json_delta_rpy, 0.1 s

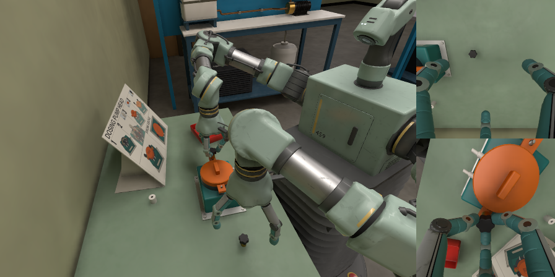R 404 -233 154, 0 0 -100, 95 -30 0, 22, tips 0 -20 146, 17 9 145, -16 9 145. L 482 77 209, 0 0 -100, -21 98 0, 125, tips 0 71 147, 61 -35 147, -61 -35 147. Base. Camera 679 316 669, -35 -72 -60, -88 48 -7

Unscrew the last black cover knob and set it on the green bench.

{"right": {"position": {"x": -0.7, "y": -0.9, "z": 4.9}, "grip": 0.05, "thumb": {"thumb_x": 0.0, "thumb_y": -1.4, "thumb_z": 0.5}, "index": {"index_x": 1.1, "index_y": 0.3, "index_z": 0.7}, "middle": {"middle_x": -1.7, "middle_y": 0.8, "middle_z": 0.5}}, "left": {"position": {"x": -1.1, "y": -4.6, "z": -0.7}}}
